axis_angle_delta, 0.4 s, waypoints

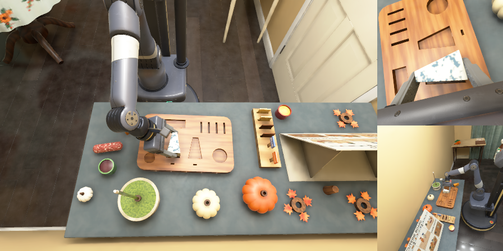R 496 129 74, 3 58 -82, 100 -4 1, 79. Base. Camera 724 166 734, -41 3 -91, 1 100 2

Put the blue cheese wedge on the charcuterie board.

position: 0.0 -0.3 -0.3; rotation: -0.84 0.53 -0.11 0.6; gripper: 7.3
base: 0.0 0.0 0.0
